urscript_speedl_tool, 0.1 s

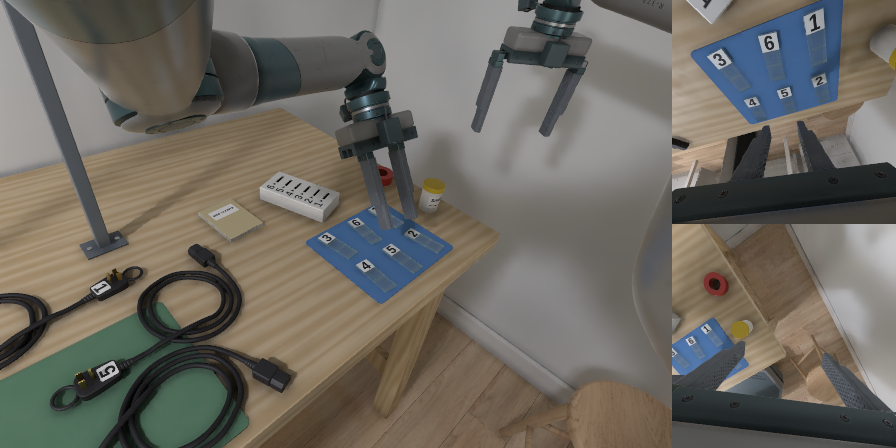R 365 284 690, 0 100 0, 100 0 7, 128. L 143 389 516, 35 82 -45, 82 -4 57, 44. Camera 1262, 6 62 78, 100 -10 0

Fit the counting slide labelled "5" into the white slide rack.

speedl(in_tool([0.000, 0.000, 0.000, 0.00, 0.00, 0.00]), a=5) # right
rq_move(0) # right
speedl(in_tool([0.060, 0.024, 0.099, -0.14, -0.37, -0.31]), a=5) # left
rq_move(167) # left
